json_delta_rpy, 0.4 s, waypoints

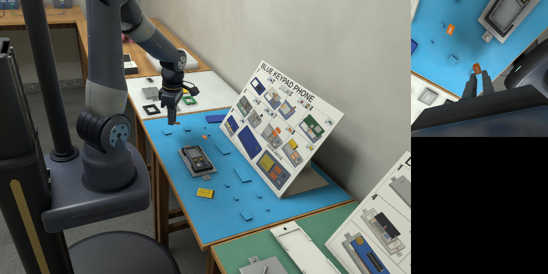R 305 154 878, -1 1 -100, -57 -82 -1, 15. Base. Camera -4 -788 1460, 36 76 -55, 92 -39 7

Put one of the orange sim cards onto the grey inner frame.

{"arm": {"position": {"x": 33.3, "y": -110.1, "z": -5.6}, "rotation": {"roll": -0.6, "pitch": -0.1, "yaw": -38.9}, "grip": 0.12}, "base": {"forward": 0.0, "left": -0.2, "turn_left": 0.0}}
